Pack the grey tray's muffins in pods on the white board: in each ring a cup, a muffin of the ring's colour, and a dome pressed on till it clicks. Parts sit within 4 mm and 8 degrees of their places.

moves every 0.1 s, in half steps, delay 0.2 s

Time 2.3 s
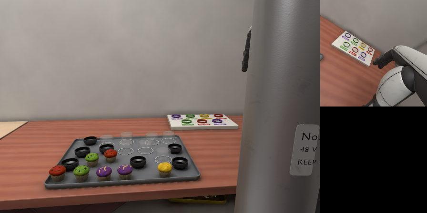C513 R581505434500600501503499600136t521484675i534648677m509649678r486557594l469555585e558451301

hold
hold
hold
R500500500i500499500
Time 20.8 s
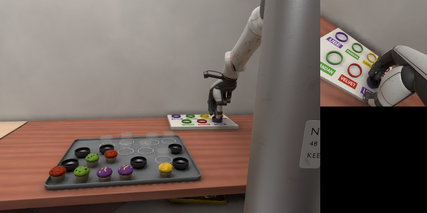C513 R563563502500600504495496600045t521534677i534600678m509600678r486557593l470556585e565465367

R433496413
R433494413497498501500r500500501
R433494413
R433496413497498501500
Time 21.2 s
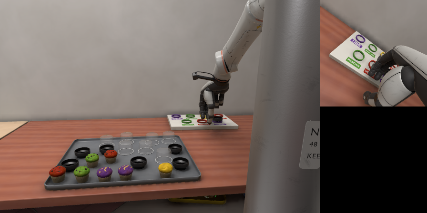C513 R547562481500600505494495600044t521534676i533599678m509599678r486557593l469556585e560457351

R435496414
R433496413497498501500
R435494414
R435496414496498500500
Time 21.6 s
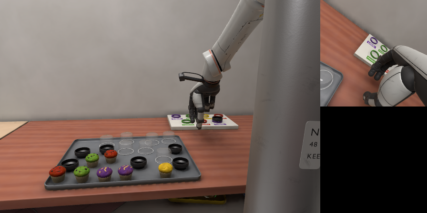C513 R534562465500600505493495600044t521534676i533599678m509599678r486557594l469556585e558452336

R435496414
R432496415497498501500
R432494415
R433496413497498501500
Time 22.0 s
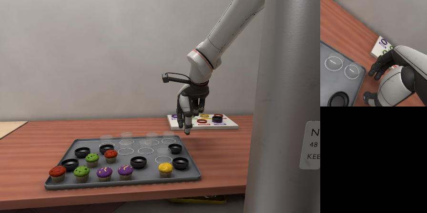C513 R520561446500600505492495600044t521534676i533599678m509599678r486557594l469556585e560450323

R433496413
R432496415497498501500
R434496416
R434496416497498501500
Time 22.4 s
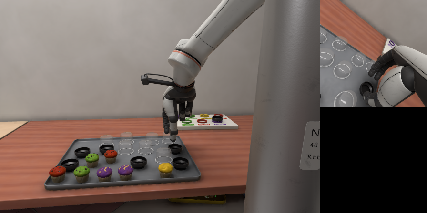C513 R505560427500600505491495599044t521534676i533599678m509599678r486557594l469556585e564450314

R432496415
R434498416497498501500
R432500415
R436504420
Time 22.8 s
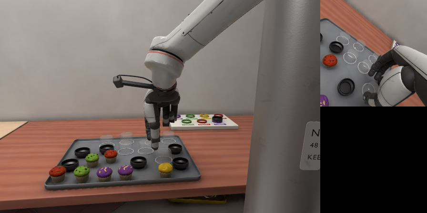C513 R490560408500600505490495599044t521534676i533599678m509599678r486557594l469556585e568450312

R443510428496498502500
R460518450
R479520473496498500500
R490512489
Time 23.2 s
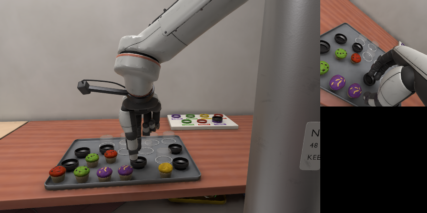C513 R477561391500600505489495599044t521533676i533599678m509599678r486557594l469556585e567450314

hold
hold
hold
hold
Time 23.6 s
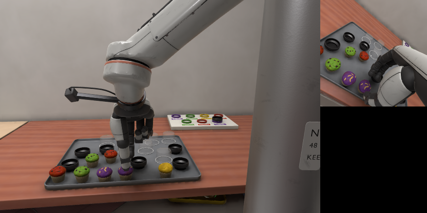C513 R475564389500600504489497599044t521534676i533599678m509599678r486557594l469556585e565450315

hold
R502500501
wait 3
R502518504
R502534504
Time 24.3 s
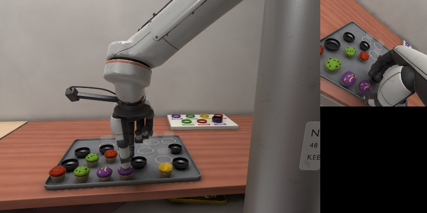C513 R475564389500600503489497599044t521534676i533599678m509599678r486557594l469556585e565450315

R502538501
R500528500
R502514501
R503504499
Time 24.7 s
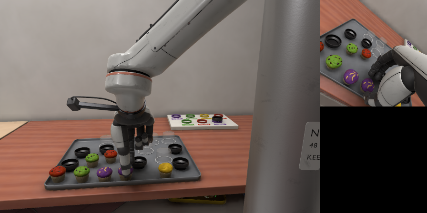C513 R475571389500600503489497599044t521534676i533599678m509599678r486557594l469556585e560450318

hold
hold
Rt500502500i500498500m500497500
Rt500504500i500496500m500495500
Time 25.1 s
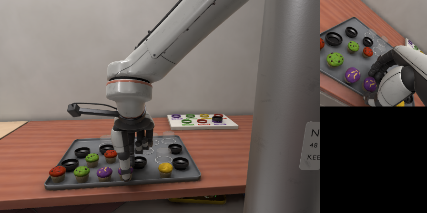C513 R475572389500600503489497599044t521534676i533599678m509599678r486557594l469556585e560450318

Ri500496500m500495500
Rt500504500i500496500m500495500
Rt500498500i500501500m500495500
Ri500501500m500495500
Rt500503499i500498499m500499499r500500499l501500499
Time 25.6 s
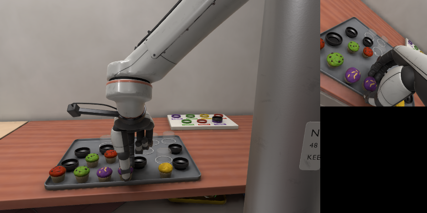C513 R475572389500600503489497599037t521536677i534596678m509593678r486557594l469556585e560450318

Rt500506499r500501496l501500497
R502496501r500500496l501500496
R502484501r500500496
R503466502t500503500r500501496l500501497
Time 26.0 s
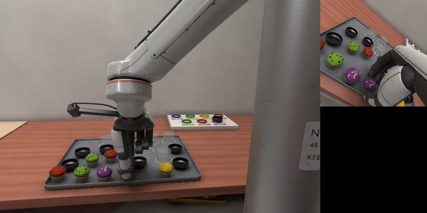C513 R475572389500600503489497599036t521536676i534595677m509593678r486557591l470556583e560450318

R513444513l500501497
R525432532
R544444555
R559466573500502500500
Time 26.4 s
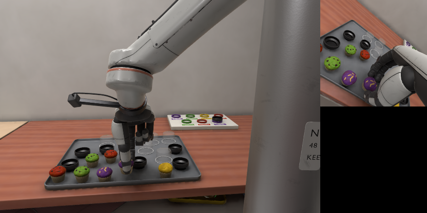C513 R477563392500600503489497599036t521537676i534595677m509593678r486558587l469557579e567450314

R564482583t500503499i500498500m500498499r500501499l501500499
R566490584t501504499r500501498
R568496585l500501498
R569498583503502499500i499498500m500498500
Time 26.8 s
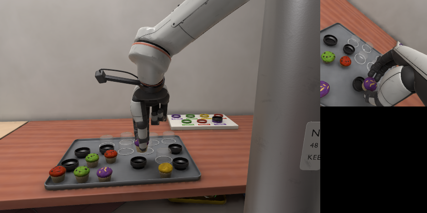C513 R491556410499600503489497599035t521538676i534595678m509593677r486559586l470557578e568450311

R568498585503504499500r499500499
R568498585t500503500
R568498585i500497500
R569498583503502499500
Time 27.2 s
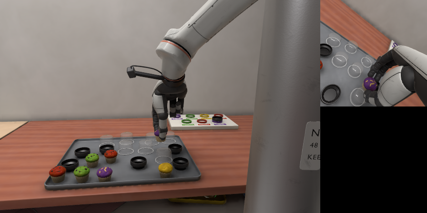C513 R505556429499600502490498600034t522538676i533595678m509592678r486559584l469558576e563450315

R568498585t500504499m500498499r500501499
R568498585503502499500
R568498585
R568498585503502499500
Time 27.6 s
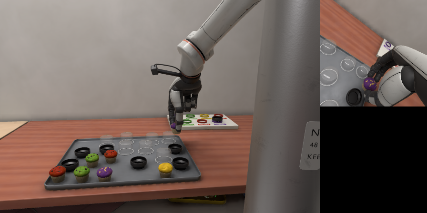C513 R518556446499600503491497600033t522538676i534594678m509592677r486559584l469558576e560450325

R568498585
R568498585503502499500t500504499i500497499m500498500
R568498585503504499500
R568500585
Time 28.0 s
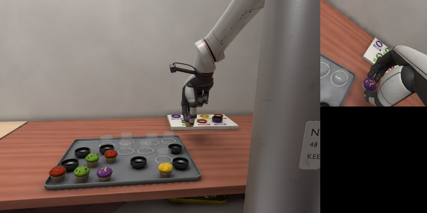C513 R533555464500600502492498600032t522539676i534594678m509591677r486560584l469558576e559452338

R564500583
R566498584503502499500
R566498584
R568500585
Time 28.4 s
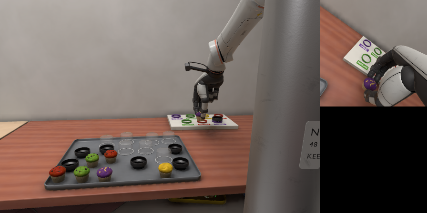C513 R547555484500600502493498600031t522539676i534593678m509591678r486560584l469558576e561458354

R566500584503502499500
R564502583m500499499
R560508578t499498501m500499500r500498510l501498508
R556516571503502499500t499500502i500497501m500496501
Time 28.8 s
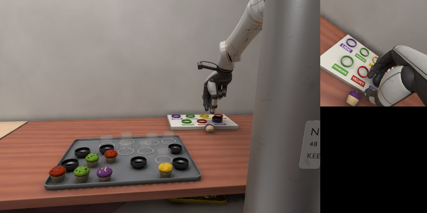C513 R562555502500600502494498600027t522542675i534591677m509590677r486560584l469558576e565467370

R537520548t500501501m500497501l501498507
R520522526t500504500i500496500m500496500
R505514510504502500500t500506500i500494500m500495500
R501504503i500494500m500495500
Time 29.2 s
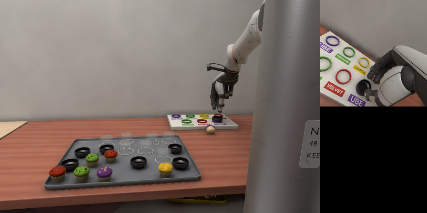C513 R572558516500600502495498600024t521542677i534588678m509586678r486557593l470555584e569477380

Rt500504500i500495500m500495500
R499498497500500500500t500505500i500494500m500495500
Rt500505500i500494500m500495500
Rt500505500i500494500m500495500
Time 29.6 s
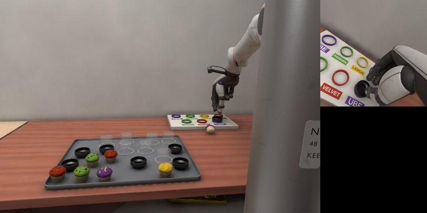C513 R573559517500600504496496600012t521548677i534582678m509581678r486557594l470555585e569477380

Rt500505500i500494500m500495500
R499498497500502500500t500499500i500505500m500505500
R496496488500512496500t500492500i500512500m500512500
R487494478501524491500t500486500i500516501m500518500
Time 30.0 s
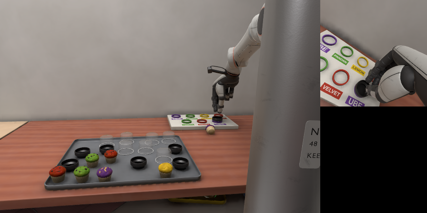C513 R573559517500600503496497600000t522554677i534575679m509575678r486557594l470555585e569477380

R480492474500532488500t500483500i500516500m500518500
R482494473498534487500t500485500i500515499m500515500
R483494474497534486500
R480494474497536486500
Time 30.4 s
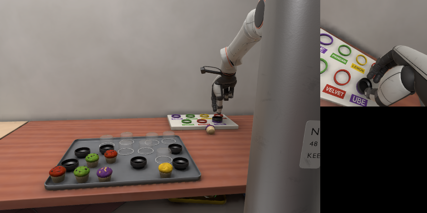C513 R570559512506600503514496599034t521539677i534593679m509595678r486557594l470555585e563472376

R480494474495536485500
R483494474494536487500
R483492474494536487500
R482494475493536489500
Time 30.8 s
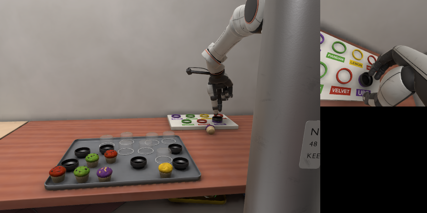C513 R566558506515599497543496590048t521532677i534601678m509601678r486557594l470555585e557472375

R482494475491536488500
R483496474490536489500
R483498474490536489500
R485498475490536489500
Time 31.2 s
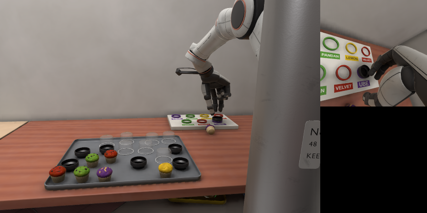C513 R563557501520597488563496578048t521532677i534601678m509601678r486557594l470555585e551477379

R484500476487536490500
R485500475486536492500
R485504475487536495500
R487508476487534495500
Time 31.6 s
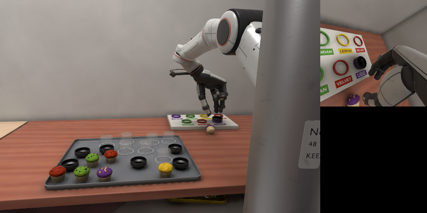C513 R560557495521595476582496558048t521532677i534601678m509601678r486557594l470555585e545488388

R490516478489528496500
R492522481490522497500
R496514488
hold
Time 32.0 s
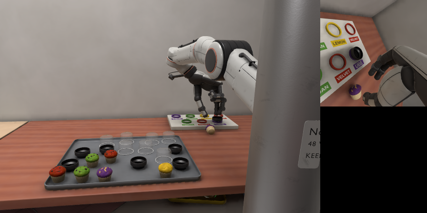C513 R557559490517592465593496536048t521532677i534601678m509601678r486557594l470555585e542505396

hold
R503500495
hold
hold
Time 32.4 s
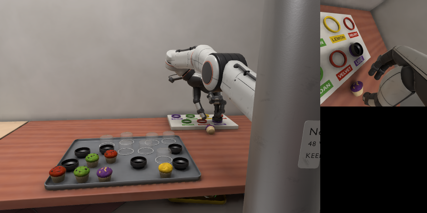C513 R556560489517591463594497535048t521532677i534601678m509601678r486557594l470555585e542507397

hold
hold
R502498497
R501498494
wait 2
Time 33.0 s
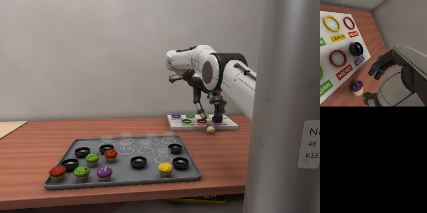C513 R556560489517591463594497535048t521532677i534601678m509601678r486557594l470555585e542506396

hold
R500514496
R499532495
R498548496
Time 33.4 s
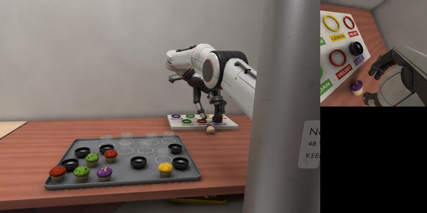C513 R556561489517591463594497535048t521532677i534601678m509601678r486557594l470555585e542505396

R499554497
R502546497
R502528497
R501512498
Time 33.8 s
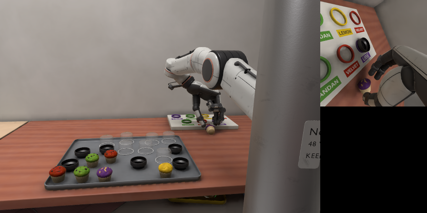C513 R556572488517591462594497535048t521532677i534601678m509601678r486557594l470555585e542506396

hold
hold
hold
hold
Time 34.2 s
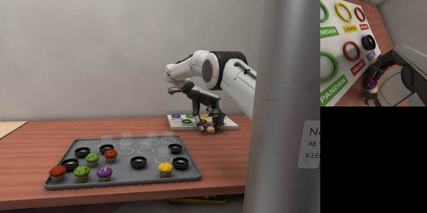C513 R556575488517591463594497535048t521532677i534601678m509601678r486557594l470555585e541506396

Rt500505500i500498500m500497500
Rt500507500i500496500m500495500
Rm500495500
Rt500505500i500496501m500495500
Rt500504500i500496500m500495500
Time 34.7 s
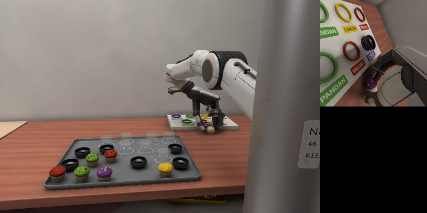C513 R556575488517591463594497535037t521538677i534597678m509596678r486557594l470555585e541506396

Rt500499500i500496500m500499500
Ri500494500
Rt500505499i499498500m500498499r500500499l500500499
R502496497t500508498m500497499r500500496l501501497
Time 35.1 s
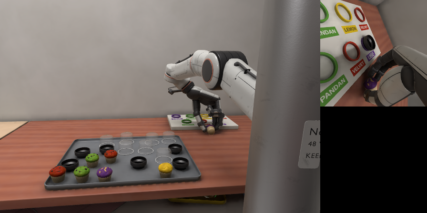C513 R556575488517591463594497535036t521537677i534593678m509595678r486557594l470555585e542506396

R502488497t501507498l501501496
R502478497t500505499r500500496l501501496
R501472494i500498499r500501496l500501497
R501474494
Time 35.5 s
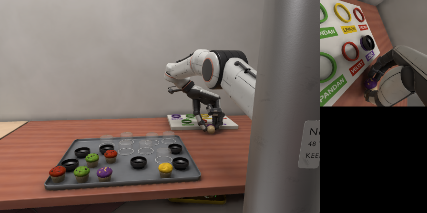C513 R556572488517591463594497535033t522540676i533594678m509594678r486557590l470556581e542505396

R502482497
hold
hold
hold
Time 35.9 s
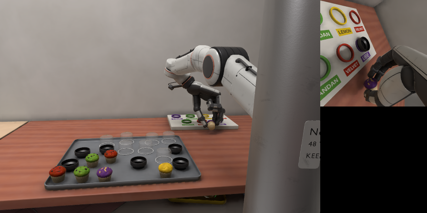C513 R556569488517591463594497535032t521540676i534594678m509594678r486558587l469557579e542503395

R501492494504488500500
R501488491508476502500
R500486488511470504500
R502492489513466505500m500497499r500500499l501500499
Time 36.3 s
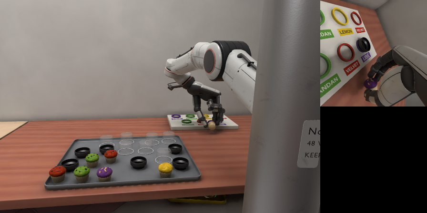C513 R556568487520592467590496543032t521540676i534594678m509594678r486558587l469557579e542494391

R502494489514464508500t500504499r500501498
R501494487514464508500l500501498
R503496488514464508500r500501498
R503496488513466510500
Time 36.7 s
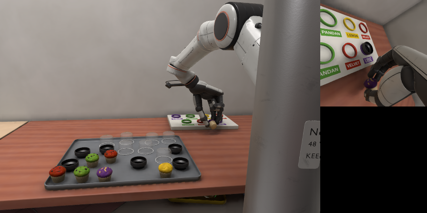C513 R556567486523596482574495568031t521541676i534593678m509593678r486559585l469558577e546476378

R504496489512466512500
R503496488512464512500
R503496488512464512500
R504496489511466513500
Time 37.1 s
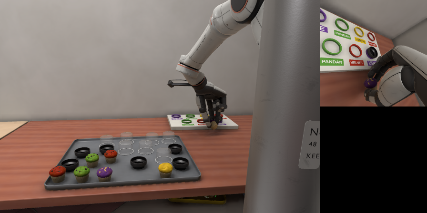C513 R556567485519598494556494583031t521541676i534593678m509593678r486559584l469558577e551465365

R506496490510466515500
R506498490509466517500
R507498488509466517500
R506498490507468516500
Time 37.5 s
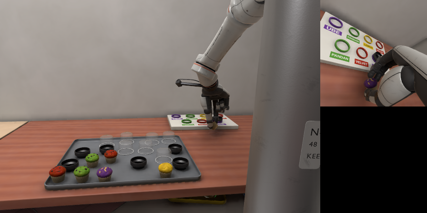C513 R556567483510599504533493594030t521541676i534593678m509593678r486559584l469558577e557459356

R505498491505476515500
R506498494504484512500
R503498495504488509500
R503498495502488508500
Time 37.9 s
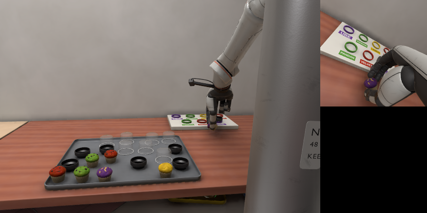C513 R557568482499600509516491598030t521542676i533593678m509593678r486559584l469558577e561457352

R503498495502488508500
R505498496502488508500r499500499l501500499
R503498495502488508500
R503500495501488510500
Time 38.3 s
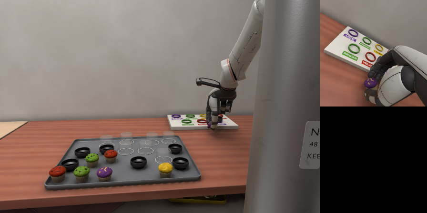C513 R557568482493599510507490599030t521542676i533593678m509593677r486559584l469558577e563457352

R503500495501490510500
R502498497503490511500
R501498494503488511500
R504500493502484515500
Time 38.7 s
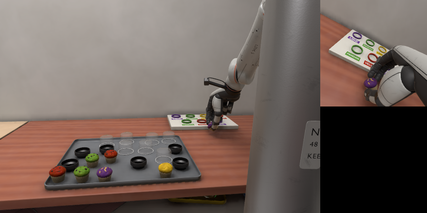C513 R557568481486598510500489599030t521542676i533593678m509593677r485559584l469558576e565457352

R505500491502482520500
R508500491502484527500
R510502487503486534500
R511504486503494537500
